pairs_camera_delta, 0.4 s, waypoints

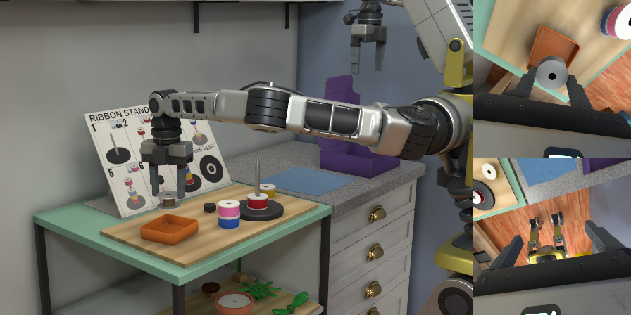R 367 -252 1646, 0 97 25, 70 -18 69, 110. L -160 80 1370, 0 97 25, 95 7 -30, 54. Base. Camera 1412, 0 -97 -25

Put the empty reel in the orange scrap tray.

R: position x=+0 y=+0 z=+0 | L: position x=+0 y=+16 z=+11 rotation rx=+0.0 ry=-0.4 rz=-0.1 grip=-3
